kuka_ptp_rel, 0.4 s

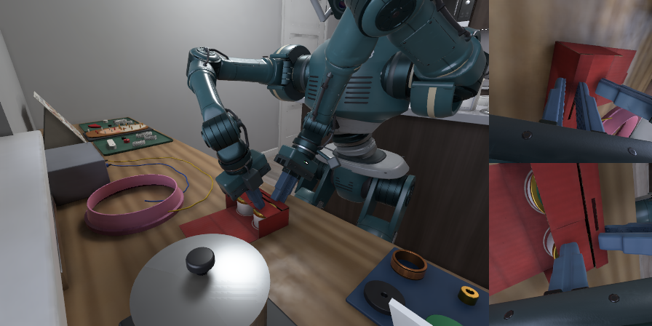R joints 97 11 -116 82 -54 75 -24, 396 -14 841, -42 6 -91, -90 12 42, 0. L joints 115 -8 -130 130 -129 67 54, 335 -3 837, 58 -8 -81, 80 -11 59, 15. Torso joints 340. Base. Camera 744 344 1147, -60 -70 -38, -75 66 -3

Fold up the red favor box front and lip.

R: PTP_REL {A1 2.97, A2 -1.46, A3 0.84, A4 -8.28, A5 -3.34, A6 2.96, A7 -3.91}
R: GRIP(6.0)
L: GRIP(14.4)
